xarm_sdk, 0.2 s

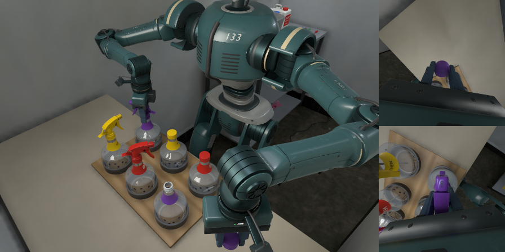R 320 -162 153, 2 -2 -100, -78 -63 0, 31. L 512 375 252, -1 0 -100, 74 -68 0, 32. Base. Camera 730 486 748, -53 -54 -65, -70 71 -1
right.set_servo_cartesian([320.4, -162.5, 152.9, -179.8, -1.7, -51.1])
right.set_gripper_position(243)
left.set_servo_cartesian([511.6, 375.5, 251.7, -179.9, 0.3, 47.4])
left.set_gripper_position(248)
base.move(0.0, 0.0, 0.0)

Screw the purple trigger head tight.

right.set_servo_cartesian([321.9, -162.3, 152.1, -180.0, -1.5, -43.5])
right.set_gripper_position(0)
left.set_servo_cartesian([513.2, 375.6, 250.4, -179.8, 0.4, 47.4])
left.set_gripper_position(5)
base.move(-0.1, 0.1, 0.0)
